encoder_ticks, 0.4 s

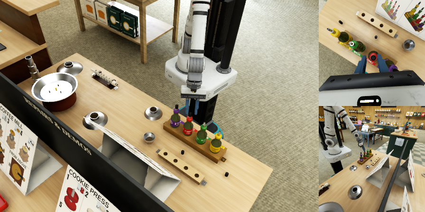R joints -45 9 139 2 9 -2, 353 297 188, 28 29 -92, 72 -70 0, 30. Torso joints 486. Camera 1032 823 1086, -47 -52 -72, -76 66 2
1533,2149,3630,2066,2146,2023,30,486

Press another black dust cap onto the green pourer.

1579,2153,3563,2311,2247,1603,30,486
